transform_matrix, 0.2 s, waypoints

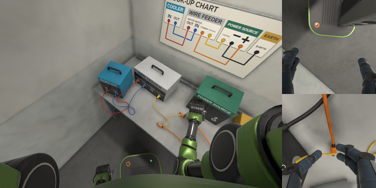R 408 -438 945, 11 5 -99, -41 91 0, 31, tips 0 -24 146, 12 24 147, -12 24 147. L 31 224 746, -1 0 -100, -100 0 1, 126, tips 0 75 145, 12 -74 147, -12 -74 147. Base. Head -7 57. Camera 100 -9 1815, 54 -6 -84, -12 -99 0
right matrix: -0.905 -0.410 0.115 0.408 -0.407 0.912 0.047 -0.438 -0.124 -0.004 -0.992 0.945; gripper: 0.031; thumb: 0.000 -0.024 0.146; index: 0.012 0.024 0.147; middle: -0.012 0.024 0.147
left matrix: -0.002 -1.000 -0.015 0.031 -1.000 0.002 -0.001 0.224 0.001 0.015 -1.000 0.746; gripper: 0.126; thumb: 0.000 0.075 0.145; index: 0.012 -0.074 0.147; middle: -0.012 -0.074 0.147
base: 0.000 0.000 0.000
head: -0.119 1.001

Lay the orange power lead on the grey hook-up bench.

right matrix: -0.877 -0.465 0.120 0.436 -0.460 0.885 0.062 -0.414 -0.136 -0.001 -0.991 0.930; index: 0.012 0.025 0.147
left matrix: -0.002 -1.000 -0.015 0.030 -1.000 0.002 -0.002 0.224 0.002 0.015 -1.000 0.746
